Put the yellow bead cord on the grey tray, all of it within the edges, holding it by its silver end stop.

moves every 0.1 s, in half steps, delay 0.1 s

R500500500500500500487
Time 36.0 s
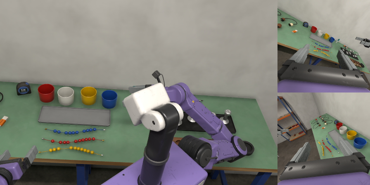C542 R516718485409536519525513596094e630744447 L427726415513530594593464498094e433720281

R494508501498500496500
R489522502497502490488e512464514
R477544501494502481500e515440528
R468568497493504473488e510422541
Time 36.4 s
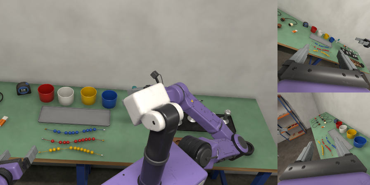C542 R515720485410539519526513596069e631742448 L427726415513530594593464498094e433720281

R463588493491504464500
R463604486492506460488
R466614478490506459500
R471618472490508456487
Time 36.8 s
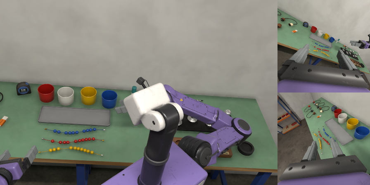C542 R508736484421558519531512594045e632727456 L427726415513530594593464498094e433720281

R474620464490508456500
R476620461491510457500
R477620454491510457500
R474618450491510457500
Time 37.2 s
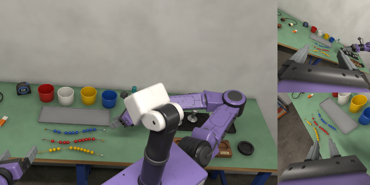C542 R503757478440578518539508592032e621701469 L427726415513530594593464498094e433720281

R473610449490510459500
R473602449491510461500
R475584455493508468500
R478562465495506477500
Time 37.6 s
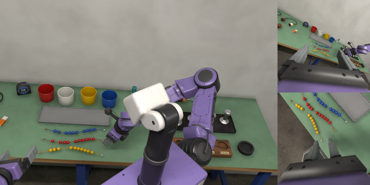C542 R499776469463591517546502589032e592684479 L427726415513530594593464498094e433720281

R486538478496504485500
R493520490
hold
hold
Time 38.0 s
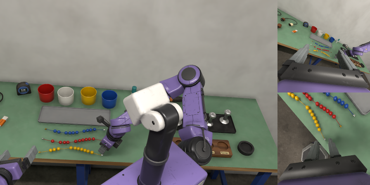C542 R496783466472595516548500588032e577684481 L427726415513530594593464498094e433720281

hold
hold
R495518504
R493538507
R487556511
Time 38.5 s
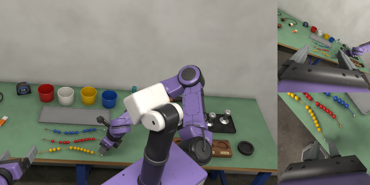C542 R496784466471594516548500588032e577684481 L427726415513530594593464498094e433720281

R487560511
R489550509
R491536506
R496520502
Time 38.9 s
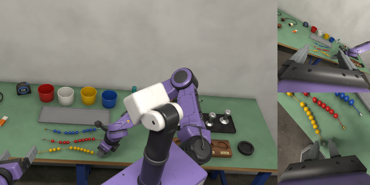C542 R494794468472595516548500588032e571690483 L427726415513530594593464498094e433720281

hold
R500502500
R500498500500500500468
hold
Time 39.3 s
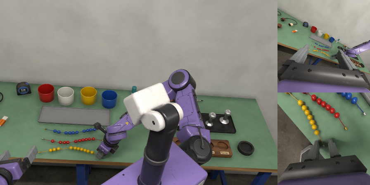C542 R493797468471595516548500588032e570692483 L427726415513530594593464498094e433720281

hold
R500500500
hold
hold
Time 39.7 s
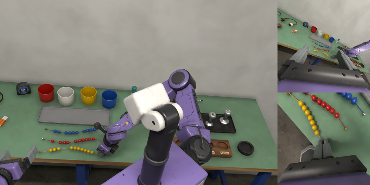C542 R493796468471595516548500588007e570691483 L427726415513530594593464498094e433720281

hold
hold
R497496500
R493492500
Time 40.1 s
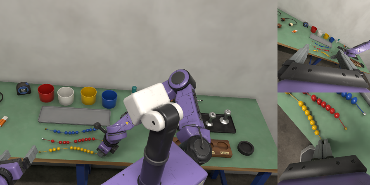C542 R493796468471595516548500588007e570691483 L427726415513530594593464498094e433720281

R486484500
R478478499
R471470499
R464462499502500501500
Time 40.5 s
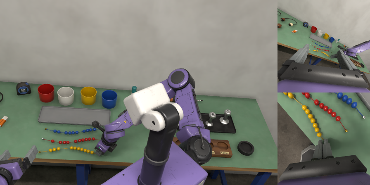C542 R490794468471595516548500588007e569690483 L427726415513530594593464498094e433720281

R454450499502500504500
R447442499
R438434500504502505500
R432428498504502505500
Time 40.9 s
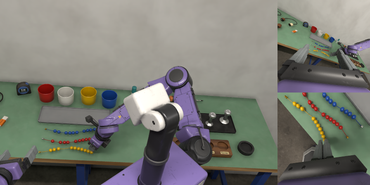C542 R482785468470594517549500587007e565687481 L427726415513530594593464498094e433720281

R425422498504502508500
R424418497506502509500
R424416497507502510500
R425418498506502512500
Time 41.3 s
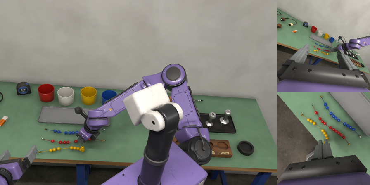C542 R469771467466592520550499587007e560682478 L427726415513530594593464498094e433720281

R425418498506502512500
R424418500506502512500
R422416499506504512500
R422416499508504513500
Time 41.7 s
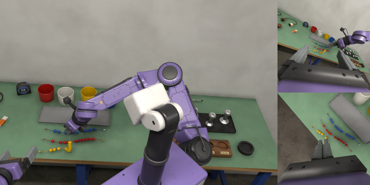C542 R456756467460589524551499586007e554677474 L427726415513530594593464498094e433720281

R428414498508504513500
R432414498508502513500
R440412499508502513500
R447412499508502513500
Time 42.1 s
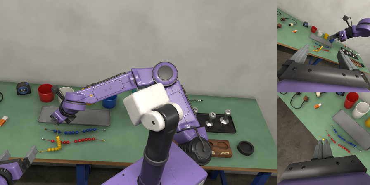C542 R443741467455584529553499585007e548674469 L427726415513530594593464498094e433720281

R454416502508504513500
R462422505508504513500
R468432514508504513500
R473440525508502513500
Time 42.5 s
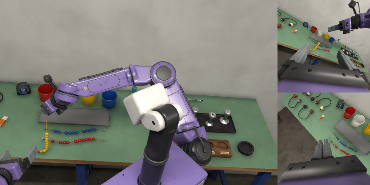C542 R435727467449579534555499584007e544670465 L427726415513530594593464498094e433720281

R478450538508502513500
R482458549507502510500
R484468560507502510500
R482478570506502509500
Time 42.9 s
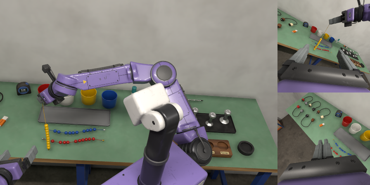C542 R431718474444574538556499583007e544669464 L427726415513530594593464498094e433720281

R478490583506502509500
R475498593506502509500
R474502602506502509500
R473502606504502508500
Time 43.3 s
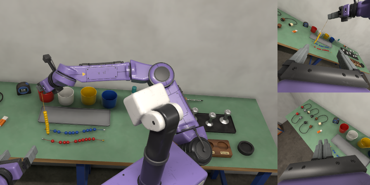C542 R427716489441570541557500582007e543672466 L427726415513530594593464498094e433720281

R473502606503502507500
R474502602
R476502596502502504500
R477502587
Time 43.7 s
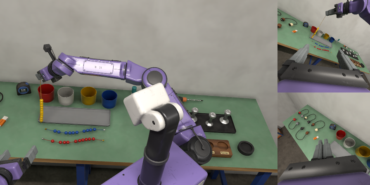C542 R422717507439567542557500582007e539680468 L427726415513530594593464498094e433720281

R481500575
R482500563502500501500
R486500551
R488502541
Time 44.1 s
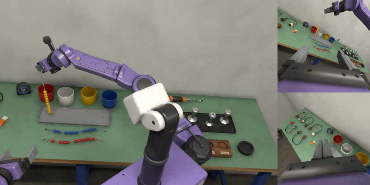C542 R419717520439567543558501582007e530688465 L427726415513530594593464498094e433720281

R492500529
R494500518
R499500509
hold
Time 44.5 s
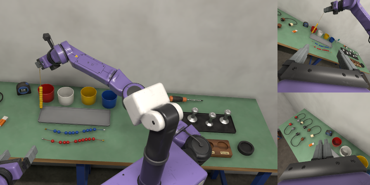C542 R417717525439566543558500582007e522694459 L427726415513530594593464498094e433720281

hold
hold
R500498500
hold
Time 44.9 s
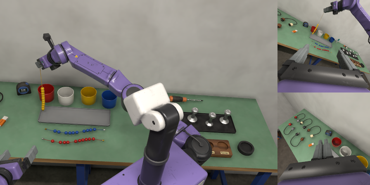C542 R417717526439566543558500582007e521695458 L427726415513530594593464498094e433720281

hold
hold
hold
hold
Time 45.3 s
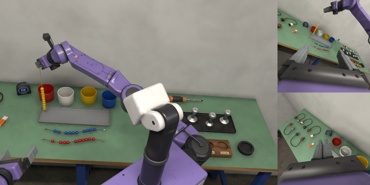C542 R417717526439566543558500582007e521695458 L427726415513530594593464498094e433720281

hold
R500504500
R503508500
R507516500500500497500
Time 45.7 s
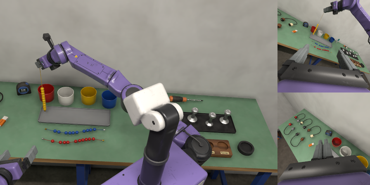C542 R417717526439566543558500582007e521695458 L427726415513530594593464498094e433720281

R514522500
R522532501498498496500
R529538501496498495500
R537548500495496494500
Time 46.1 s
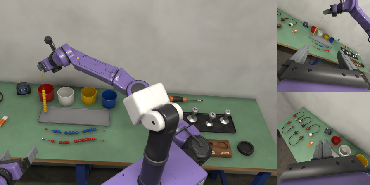C542 R419722526440567543558499582007e526693463 L427726415513530594593464498094e433720281

R544554500494496491500
R553562498493496490500
R560568501492496487500
R569574500492496487500
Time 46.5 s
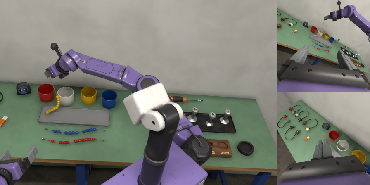C542 R427732526443572539556499583007e535693470 L427726415513530594593464498094e433720281

R573576501492496487500
R576576500490496486500
R578576501490496486500
R579576500489496485500
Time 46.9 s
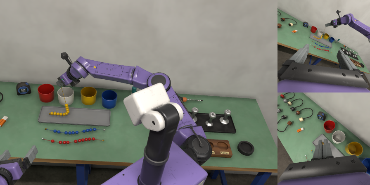C542 R440745526448578534554499584007e546694477 L427726415513530594593464498094e433720281

R579578500490496486500
R579578500489494485500e546512518
R576578500490494486500
R578576501492494484500
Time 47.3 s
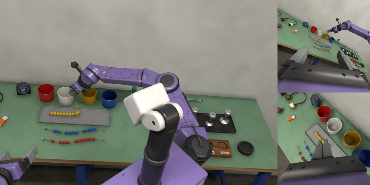C542 R454759526454584528551499586007e556696481 L427726415513530594593464498094e433720281

R578576501492496484500
R579576500490496486500
R577576499492496487500
R574576499494496488500
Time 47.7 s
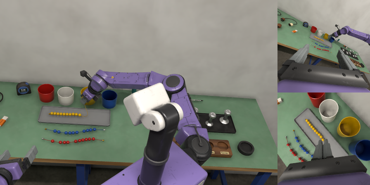C542 R468772526461589523549499587007e563699484 L427726415513530594593464498094e433720281

R570572501493496490500
R563566501494498491500
R558560502496498492500
R549552501497498493500
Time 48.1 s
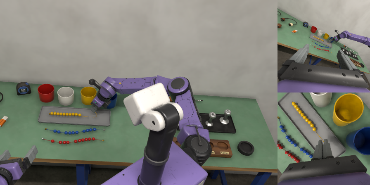C542 R480785526466592518547500588007e570703485 L427726415513530594593464498094e433720281

R543544499496498495500
R533538499
R526530499
R517520500
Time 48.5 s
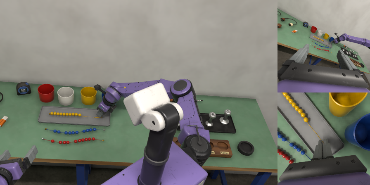C542 R487793526468593516546500589007e574706485 L427726415513530594593464498094e433720281

R512514501
hold
hold
hold
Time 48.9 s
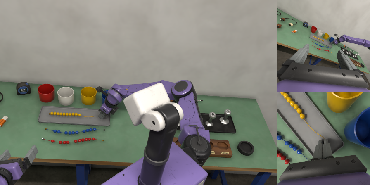C542 R489795526468593516546500589007e575707486 L427726415513530594593464498094e433720281

R500498500500500500521
hold
hold
hold
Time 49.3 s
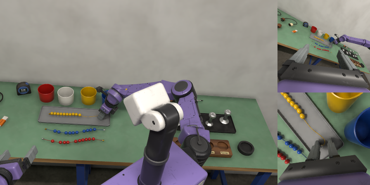C542 R489795526468593516546500589028e575707486 L427726415513530594593464498094e433720281

R500498500
R501484498
R502464497
R507436490
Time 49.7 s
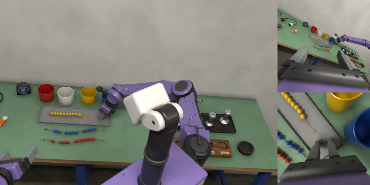C542 R489794526468593516546500589028e576707486 L427726415513530594593464498094e433720281

R512416484
R519406474
R522408469
R523426472
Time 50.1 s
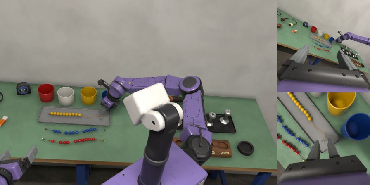C542 R491779523468593517546500589028e581700485 L427726415513530594593464498094e433720281

R519446477
R512472487
R505488493
hold
